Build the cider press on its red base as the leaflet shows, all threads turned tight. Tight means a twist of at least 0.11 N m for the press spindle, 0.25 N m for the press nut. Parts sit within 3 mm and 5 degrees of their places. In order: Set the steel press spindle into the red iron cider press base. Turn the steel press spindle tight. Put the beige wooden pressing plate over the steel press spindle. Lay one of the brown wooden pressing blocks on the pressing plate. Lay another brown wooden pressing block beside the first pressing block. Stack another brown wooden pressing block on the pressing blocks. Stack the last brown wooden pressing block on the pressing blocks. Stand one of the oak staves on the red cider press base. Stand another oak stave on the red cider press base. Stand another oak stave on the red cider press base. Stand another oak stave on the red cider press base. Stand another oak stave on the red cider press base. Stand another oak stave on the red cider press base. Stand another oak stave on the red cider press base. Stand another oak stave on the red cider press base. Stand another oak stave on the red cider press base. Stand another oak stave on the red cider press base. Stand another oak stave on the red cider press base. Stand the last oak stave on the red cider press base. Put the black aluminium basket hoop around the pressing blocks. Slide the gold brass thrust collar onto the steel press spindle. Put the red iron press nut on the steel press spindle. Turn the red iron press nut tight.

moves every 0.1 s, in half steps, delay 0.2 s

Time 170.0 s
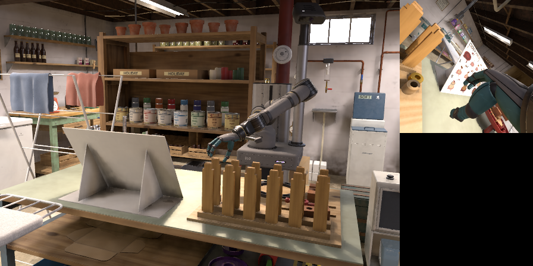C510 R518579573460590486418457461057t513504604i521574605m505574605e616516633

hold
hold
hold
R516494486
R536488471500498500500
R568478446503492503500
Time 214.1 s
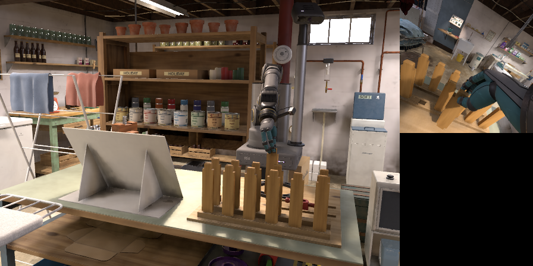C510 R555560527517594469443484420007t513529604i520549605m505550605e579497636

R346486591503532499500
R345486588503530499500
R353486583503526499500
R364486576501520498500
R383488566500514500500e469496521
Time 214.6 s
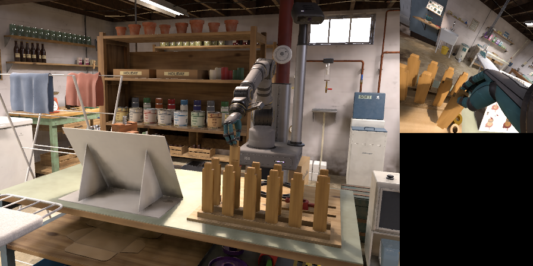C510 R523557546511594467426485434007t513529604i520549605m505550605e572492645

R403490556500510500500e471498515
R427494542
R447494530
R468496518
R481498510
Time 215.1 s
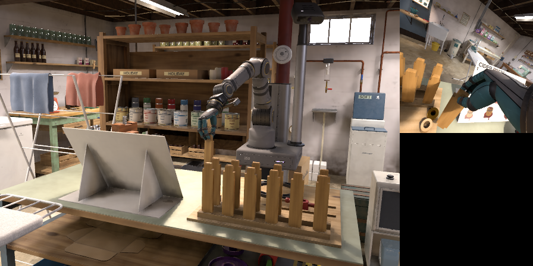C510 R507555555509594466423485438007t513529604i520549605m505550605e566491648

hold
Rt500512496i498493497
hold
hold
hold
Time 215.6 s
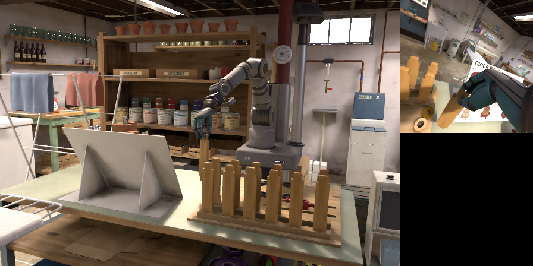C510 R505555556509594466423485438007t512529604i519549605m505550605e565492648

hold
R501500498
hold
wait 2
B500499500
B501492500
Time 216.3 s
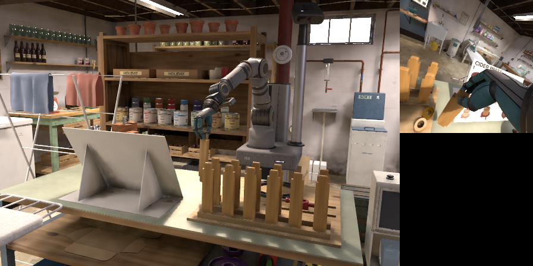C510 R506555556509594466423485438007t512529604i519549605m505550605e565492648

B502479500
B503463499
B503451499
B504443499
B505440499
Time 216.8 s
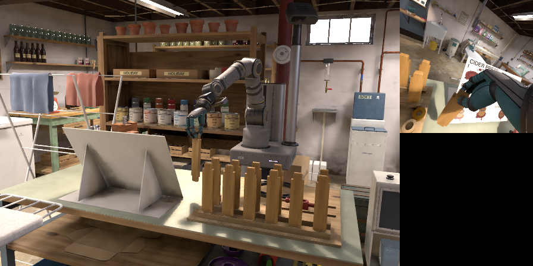C510 R489555561509594466423485438007t512529604i519549605m505550605e552492652

B505441499
B504448499
B503459500
B502474500
hold
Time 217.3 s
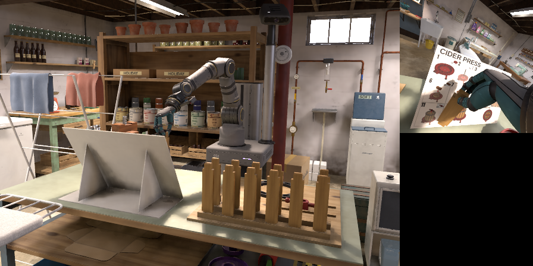C510 R465556568509594466423486438007t512529604i519549605m505549605e525492660

hold
hold
hold
hold
hold
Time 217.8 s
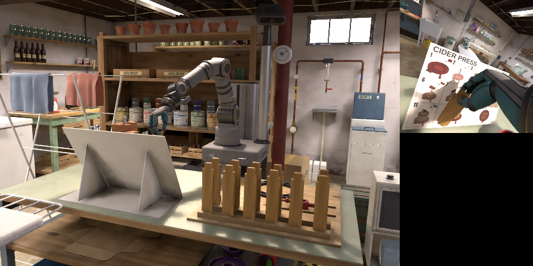C510 R463555569509594466423485438007t512529604i519549605m505549605e523492661

hold
R481492512
R459486526500502500500
R425474547500506500500
R398464563500512500500i500494498
R378458577501518498500
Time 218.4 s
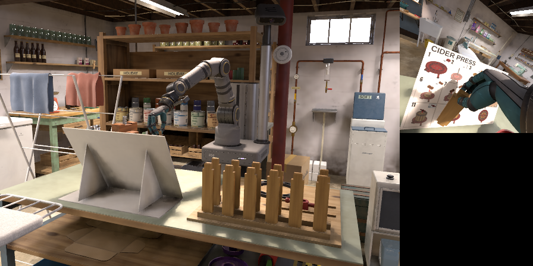C510 R458554572509594466422485439007t512529604i519549605m505549605e521491662

R365454585501522498500
R359456589501526498500
R356458592500530500500
R357464595502532501500
R358472598502534501500
